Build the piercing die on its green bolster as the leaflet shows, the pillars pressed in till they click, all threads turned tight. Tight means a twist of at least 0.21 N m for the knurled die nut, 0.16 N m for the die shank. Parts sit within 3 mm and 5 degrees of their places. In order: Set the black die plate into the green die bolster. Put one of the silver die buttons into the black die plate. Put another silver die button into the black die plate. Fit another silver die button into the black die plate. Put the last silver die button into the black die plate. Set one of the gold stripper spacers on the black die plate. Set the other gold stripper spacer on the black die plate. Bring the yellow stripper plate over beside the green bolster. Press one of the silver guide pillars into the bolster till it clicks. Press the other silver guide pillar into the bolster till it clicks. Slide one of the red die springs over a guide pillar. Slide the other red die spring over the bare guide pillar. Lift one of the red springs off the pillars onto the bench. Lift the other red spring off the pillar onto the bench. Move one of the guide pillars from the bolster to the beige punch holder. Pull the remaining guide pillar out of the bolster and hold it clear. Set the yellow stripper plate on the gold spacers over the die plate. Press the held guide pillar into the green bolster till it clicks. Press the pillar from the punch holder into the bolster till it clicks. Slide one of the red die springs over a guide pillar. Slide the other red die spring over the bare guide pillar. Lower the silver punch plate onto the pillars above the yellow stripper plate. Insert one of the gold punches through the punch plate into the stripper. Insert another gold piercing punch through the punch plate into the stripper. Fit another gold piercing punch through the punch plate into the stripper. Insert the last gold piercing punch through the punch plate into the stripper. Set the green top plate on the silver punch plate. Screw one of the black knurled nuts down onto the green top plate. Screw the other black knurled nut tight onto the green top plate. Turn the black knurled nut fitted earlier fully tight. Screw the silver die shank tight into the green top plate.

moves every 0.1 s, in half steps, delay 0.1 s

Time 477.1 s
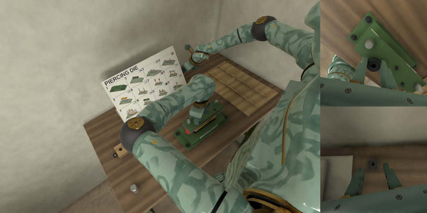C552 R514684459459583539569500572042e591599412 L521664351500600501543500590027e473594299

L502504500500546500500
L502504500500592500500
L502504500500610500500
L502502500500612500500e500534492
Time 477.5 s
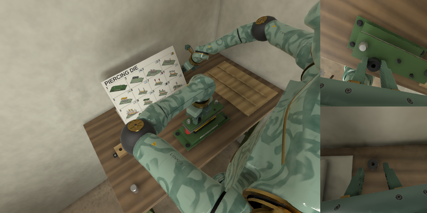C552 R514684459459583539569500572042e591599412 L521664351500600501576500565027e473596299

L502502500500614500500
L502502500500614500500
L502502500500614500500
L502502500500614500500e504534493
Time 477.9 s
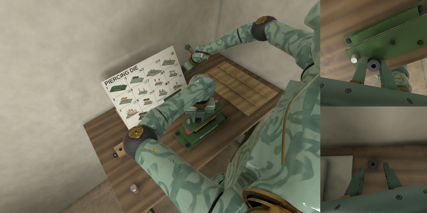C552 R514684459459583539569500572042e591599412 L521664351500600501599500487027e473602297

L502502500500614500500
L502502500500614500500
L502502500500614500500
L500502500500614500500e508532492
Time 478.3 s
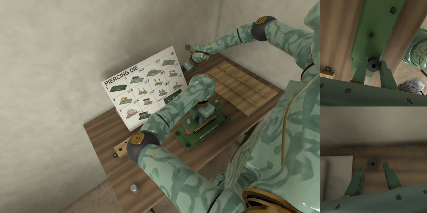C552 R514684459459583539569500572042e591599412 L521664351500600501557501418027e474607296

L500502500500614500500
L502502500500614500500
L502502500500612500500
L500502500500612500500e511532495
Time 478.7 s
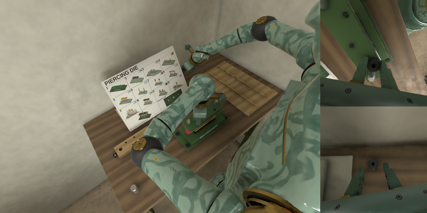C552 R514684459459583539569500572042e591599412 L521664351500600501478501402027e476613295

L502502500500614500500
L502502500500614500500
L502502500500614500500e515526494
L502502500500612500500
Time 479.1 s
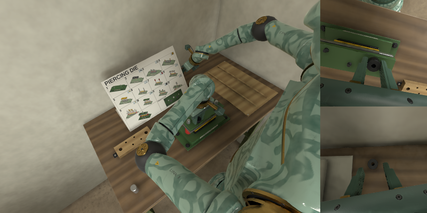C552 R514684459459583539569500572042e591599412 L521664351500600501413500451027e477618294

L502502500500614500500e517528496
L502502500500614500500
L502502500500612500500
L502500501500614500500e520528497
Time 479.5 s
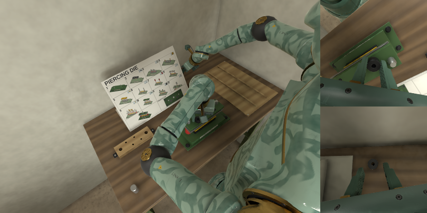C552 R514684459459583539569500572042e591599412 L521664351500600501405500531027e480623292

L502500501500614500500
L502500501500606500500
L502500500500568500500
hold
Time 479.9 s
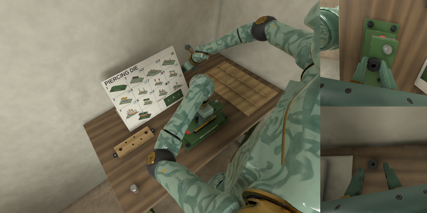C552 R514684459459583539569500572042e591599412 L521664351500600500454500589027e484628292

hold
hold
L502500500500500500510
L501500498500494500507
L501498498500458500500e496496499
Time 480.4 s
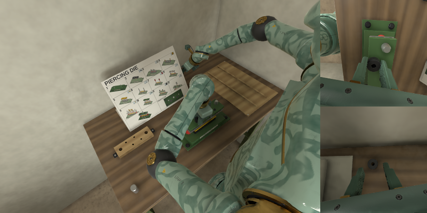C552 R514684459459583539569500572042e591599412 L521664351500600500458499591029e484629292

L500498498500418500500
L500500500500398500500
L500500500500394500500e484478504
L500498500500394500500
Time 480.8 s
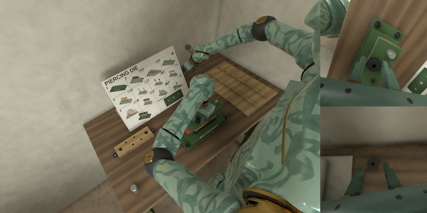C552 R514684459459583539569500572042e591599412 L521664351500600500419500559034e482626292

L500498498500394500500
L500500498500394500500e486480503
L500500500502394500500
L502498500502394500500
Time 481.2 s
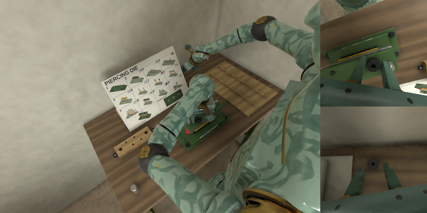C552 R514684459459583539569500572042e591599412 L521664351500600500401500484034e479621293

L501498498500396500500e491478504
L500498498500394500500
L500500500500394500500
L500500500500394500500
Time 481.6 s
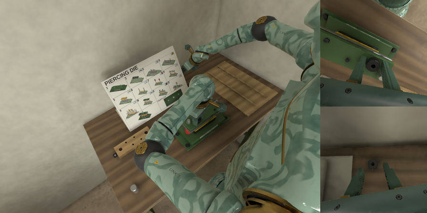C552 R514684459459583539569500572042e591599412 L521664351500600501441500419034e476616294

L502498500500394498500e493480504
L502498500500394498500
L500500498500396500500
L500498498500394500500
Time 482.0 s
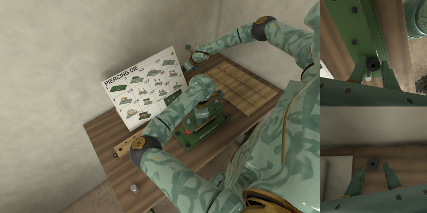C552 R514684459459583539569500572042e591599412 L521664351500600500516500401034e475611295

L501498498500394500500e495480503
L500498500500394500500
L500500500500396500500
L500500500500394500500
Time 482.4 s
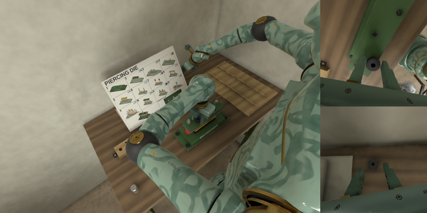C552 R514684459459583539569500572042e591599412 L521664351500600501581501441034e473606296

L502498500500394500500
L502498500500396500500e499480504
L500500498500396500500
L500500498502394500500
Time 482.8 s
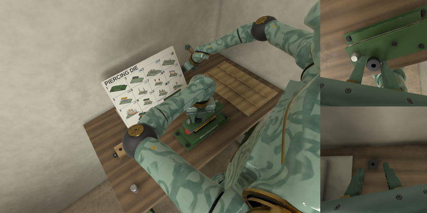C552 R514684459459583539569500572042e591599412 L521664351499600500600501506034e473600298

L500498498502400500500
L500498500500438498500
L500500500500484498466
L500498500500540500500
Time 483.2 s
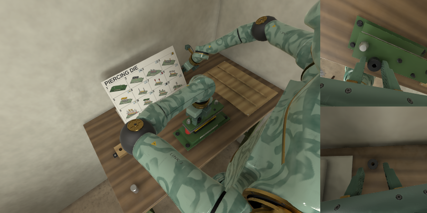C552 R514684459459583539569500572042e591599412 L521664351500600500569500572034e473595298

L501498498500584500500e501526496
L501498498500604500500
L501498498500606500500
L501498498500606500500
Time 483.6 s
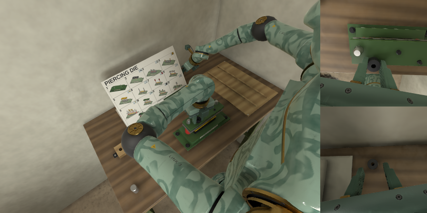C552 R514684459459583539569500572042e591599412 L521664351500600500595500531025e473599298

L500498498500606500500
L500498498500606500500e502530493
L501498498500606500500
L501498498500606500500
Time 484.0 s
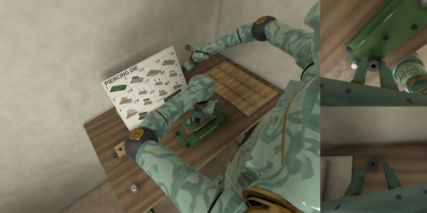C552 R514684459459583539569500572042e591599412 L521664351500600500589500455025e473605297

L501498498500606500500
L500498498500606500500e506526492
L500498498500606498500
L501498498500606498500
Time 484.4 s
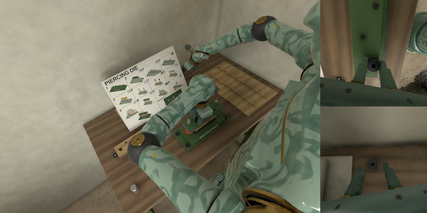C552 R514684459459583539569500572042e591599412 L521664351499600500540501409025e474610295

L501498498500606500500
L501498498500606500500e509526494
L501498498500606498500
L501496498500606500500
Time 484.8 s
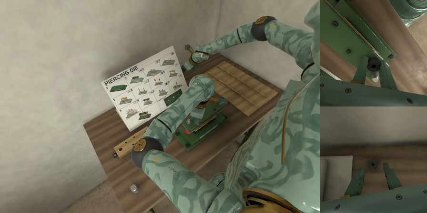C552 R514684459459583539569500572042e591599412 L521664351500600501455500411025e476615294

L501496498500606500500e512524497
L502496500500606500500
L502496500500606500500
L502496500500604500500e514522497
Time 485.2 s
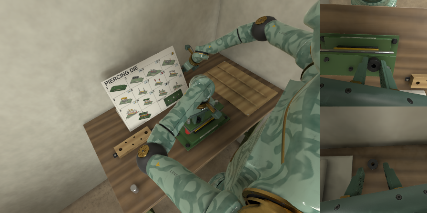C552 R514684459459583539569500572042e591599412 L521664351500600501405500469025e478620293

L502496500500606500500
L502496500500606500500
L502496500500606500500e516522498
L502496500500606500500
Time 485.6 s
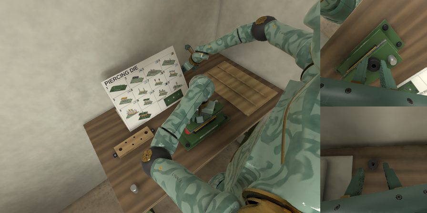C552 R514684459459583539569500572042e591599412 L521664351500600501411500545025e481625292

L502496500500600500500
L502496500500562500500
L502496500500524500500
hold
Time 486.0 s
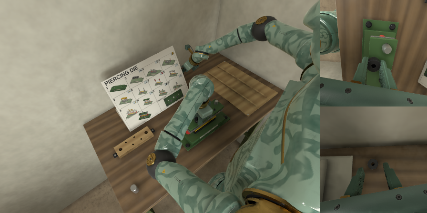C552 R514684459459583539569500572042e591599412 L520665351500600501457500590025e484629291

hold
L502496500500456500510e497492503
L502496500500412500509
L501496498500394500500
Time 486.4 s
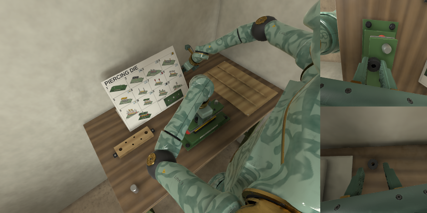C552 R514684459459583539569500572042e591599412 L520665351500600501448500585027e484629291

L500500498500394500500e484478504
L500500498500394500500
L500500498500394500500
L500500498500394500500e487478505
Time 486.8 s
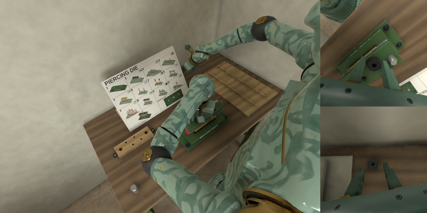C552 R514684459459583539569500572042e591599412 L521664351500600501403500524034e480623292

L500498500500394500500
L500498500500396500500
L500500498500394500500e491480504
L501500498500394500500
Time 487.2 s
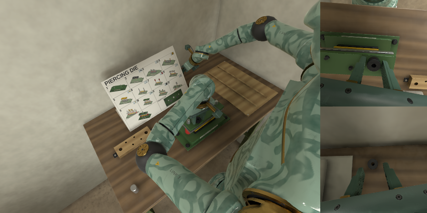C552 R514684459459583539569500572042e591599412 L521664351500600501414500448034e477618294

L502498500500394500500
L500498500500394500500
L500498500500394498500e492480502
L500498498500396498500
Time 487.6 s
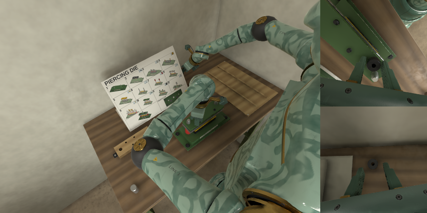C552 R514684459459583539569500572042e591599412 L521664351499600500477500403034e475613295

L501500498500396500500
L502500500500394500500
L502498500500394500500e495480505
L500498500500394500500
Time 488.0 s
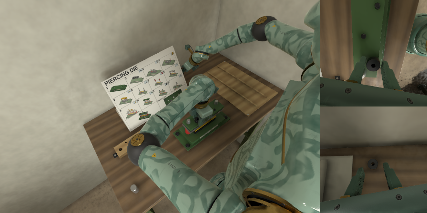C552 R514684459459583539569500572042e591599412 L521664351500600500552500415034e474608296

L500498498500394500500
L500498498500396500500
L500498500500396500500e499478504
L500500500500396500500
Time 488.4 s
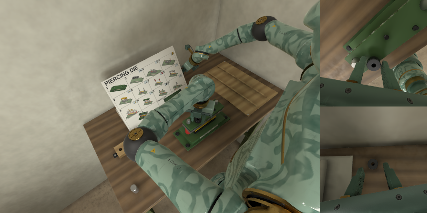C552 R514684459459583539569500572042e592599412 L521664351500600500597500477034e473602297

L502500500500394500500
L501500498500394500500
L500498498500394500500e499478504
L500498500502394500500
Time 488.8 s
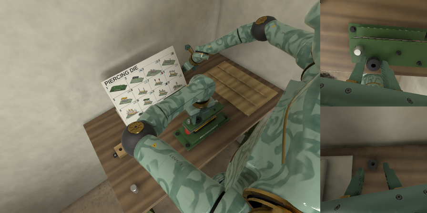C552 R514684459459583539569500572042e591599412 L521664351500600500590500543034e473597298

L500498500502402500500
L500498500500440500500
L500500498500486500466
L501500498500540500500
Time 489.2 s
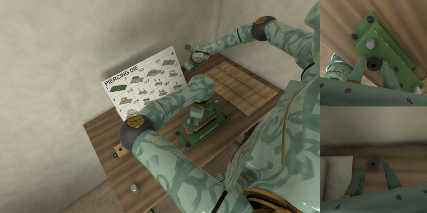C552 R514684459459583539569500572042e591599412 L521664351500600501536500593034e473592299

L502498500500582500500
L500498500500602500500
L500498498500606500500e498532492
L501498498500606500500
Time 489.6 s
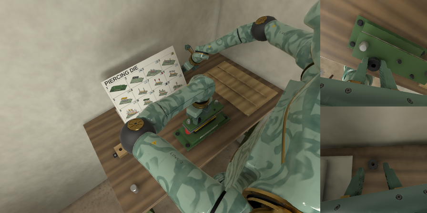C552 R514684459459583539569500572042e591599412 L521664351500600501576500565025e473596298

L501498498500606500500
L501498498500606500500
L501498498500604500500e502528493
L501498498500606500500
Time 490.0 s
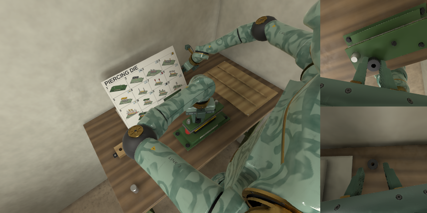C552 R514684459459583539569500572042e591599412 L521664351499600501600501493025e473601297

L501498498500606500500
L501498498500606498500
L501498498498606499500e507528494
L501498498500606500500
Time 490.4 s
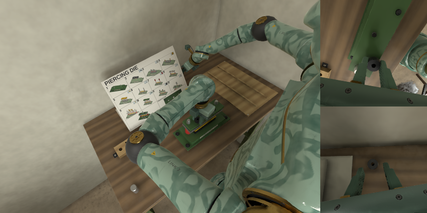C552 R514684459459583539569500572042e591599412 L521664351500600501565501424025e474607296

L501498498500606500500
L501498498500606500500
L502498500498606500500e509524496
L502498500498606500500
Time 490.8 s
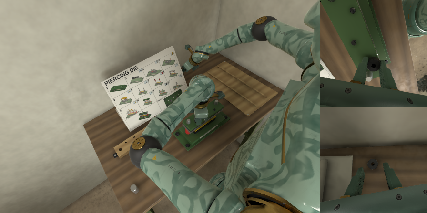C552 R514684459459583539569500572042e591599412 L521664351500600501502501400025e475612295

L501498498500606500500
L501498498500604500500
L502498500498606500500e512524497
L502496500500606500500
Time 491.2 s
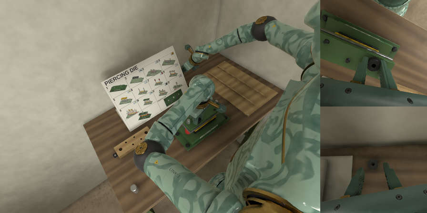C552 R514684459459583539569500572042e591599412 L521664351500600501424500435025e477617294

L502496500500606500500
L502496500500606500500e514524497
L502496500500604500500
L502496500500606500500
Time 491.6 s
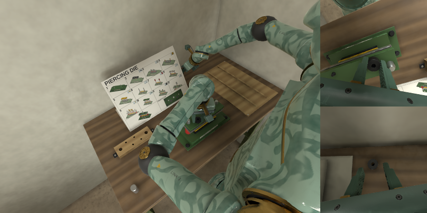C552 R514684459459583539569500572042e591599412 L521664351500600501400500498025e480623293

L502496500500606500500e517522496
L502496500500606500500
L502496500500598500500
L502496500500562500500
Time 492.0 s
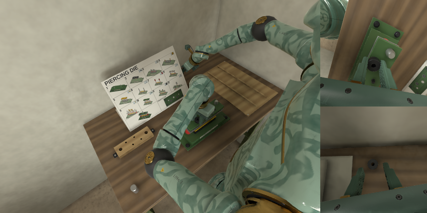C552 R514684459459583539569500572042e591599412 L520664351500600501435500576025e483628292

L502496500500522500500
hold
hold
L502496500500456500510e494492501
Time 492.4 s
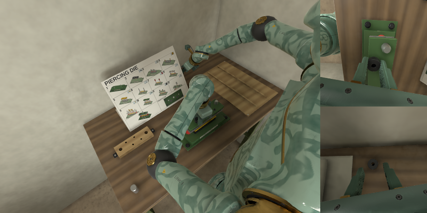C552 R514684459459583539569500572042e591599412 L520665351500600500458500591025e484629291

L502496500500412500509
L500498498500396500500
L500500498500394500500e484480504
L500500498500394500500
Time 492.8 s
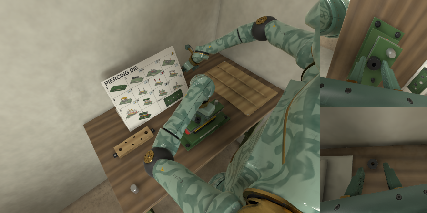C552 R514684459459583539569500572042e591599412 L521664351500600501425500567034e482625292

L500500498500394500500
L500500498500394500500e486478503
L500498500500394500500
L500498500500394500500
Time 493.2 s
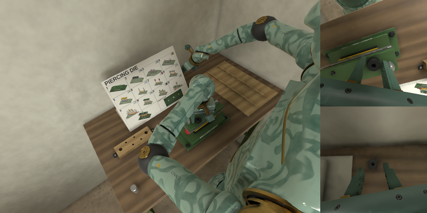C552 R514684459459583539569500572042e591599412 L521664351500600501401500485034e479621293

L502500500500396500500e491480504
L501500498500394500500
L500498498500394500500
L500498498500394500500
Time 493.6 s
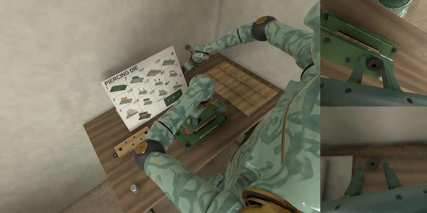C552 R514684459459583539569500572042e591599412 L521664351500600500441500419034e476616294

L502498500500394500500e495480503
L502498500500394500500
L502500500500394500500
L500500500502396500500
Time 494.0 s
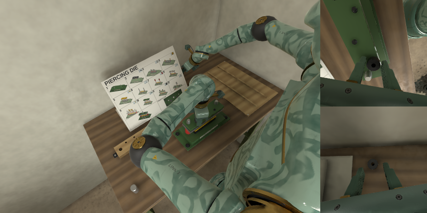C552 R514684459459583539569500572042e591599412 L521664351500600500506500400034e475611295

L500498498502394500500e492480502
L500498498500394498500
L500498500500396498500
L500498500500394500500
